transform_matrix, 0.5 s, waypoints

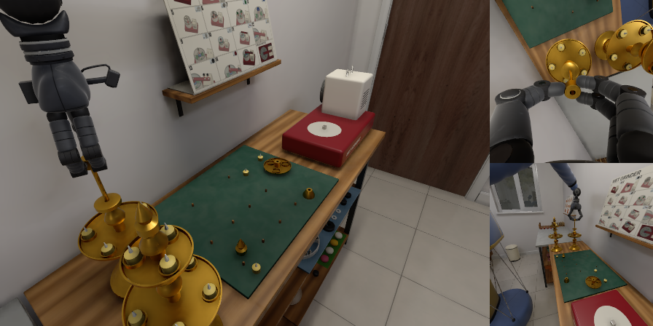R 878 16 1112, -4 7 -100, -87 49 7, 16, tips 0 -20 159, 15 17 160, -15 18 160. Base. Camera 421 186 1373, 47 -67 -57, -84 -55 -5
matrix: -0.493 -0.869 -0.037 0.878 -0.869 0.490 0.070 0.016 -0.042 0.066 -0.997 1.112; gripper: 0.016; thumb: 0.000 -0.020 0.159; index: 0.015 0.017 0.160; middle: -0.015 0.018 0.160
base: 0.000 0.000 0.000

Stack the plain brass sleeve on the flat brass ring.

matrix: -0.492 -0.870 -0.036 0.877 -0.869 0.489 0.070 0.016 -0.043 0.066 -0.997 1.071; gripper: 0.001; thumb: 0.000 -0.015 0.157; index: 0.015 0.013 0.158; middle: -0.015 0.012 0.157
